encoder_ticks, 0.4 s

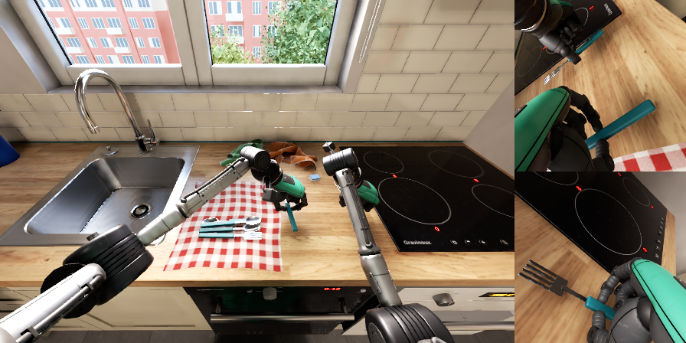R joints 24 4 -7 95 -33 -112 76, 489 -294 182, 1 1 -100, 10 -99 -1, 3, tips 17 34 106, 19 58 108, 7 45 63, -10 42 56, -22 42 51. L joints 50 9 -54 78 62 -71 -34, 472 -96 184, 0 2 -100, -13 99 2, 3, tips 18 -33 106, 19 -58 108, 7 -45 62, -10 -43 56, -22 -42 51. Torso joints 355. Base. Head 0 39. Camera 100 0 661, 76 0 -65, 0 -100 0
2320,2091,1964,3129,1677,776,2915,3,17,34,106,19,58,108,7,45,63,-10,42,56,-22,42,51,2615,2148,1435,2931,2753,1235,1664,3,18,-33,106,19,-58,108,7,-45,62,-10,-43,56,-22,-42,51,355,0,0,2048,2048,2491

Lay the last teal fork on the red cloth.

2276,2125,1956,3223,1728,800,2808,0,18,40,103,20,50,104,7,45,62,-10,43,56,-21,41,52,2563,2236,1455,3101,2656,1228,1882,1,19,-41,103,20,-50,104,7,-45,62,-10,-44,56,-21,-42,51,355,0,0,2048,2050,2492
